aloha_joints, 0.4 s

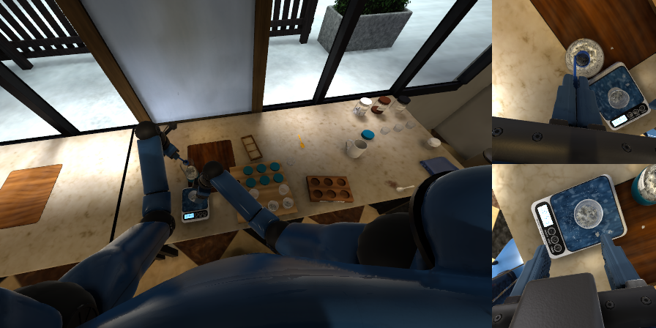R joints -36 15 87 17 -84 -43, 461 139 159, 7 42 -91, 98 -18 -1, 66. L joints 3 27 87 6 -101 132, 631 225 243, 22 -9 -97, -72 -69 -10, 6. Torso joints 770. Base. Head -10 57. Camera 100 -12 922, 53 -10 -84, -18 -98 0
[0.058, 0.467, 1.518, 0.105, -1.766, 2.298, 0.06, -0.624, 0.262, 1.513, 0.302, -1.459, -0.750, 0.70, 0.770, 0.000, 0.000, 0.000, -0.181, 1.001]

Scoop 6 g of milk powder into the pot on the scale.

[-0.062, 0.597, 1.156, -0.119, -1.709, 2.354, 0.00, -0.624, 0.262, 1.513, 0.303, -1.459, -0.750, 0.70, 0.770, 0.000, 0.000, 0.000, -0.181, 1.000]
